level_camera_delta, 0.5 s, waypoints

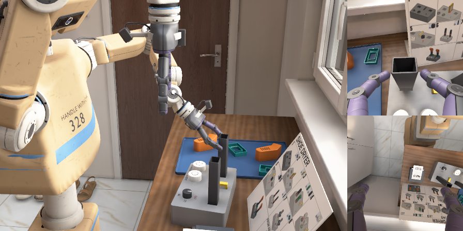R -19 263 762, 0 100 0, 5 0 100, 126, tips 0 -74 146, 0 74 147. L 155 591 1206, 73 65 -21, -27 0 -96, 54, tips 0 36 146, 0 -35 146. Base. Camera 1626, 0 38 93, 100 1 0

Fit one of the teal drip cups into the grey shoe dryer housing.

R499500500 L484453585499483504557t500529500i500472500
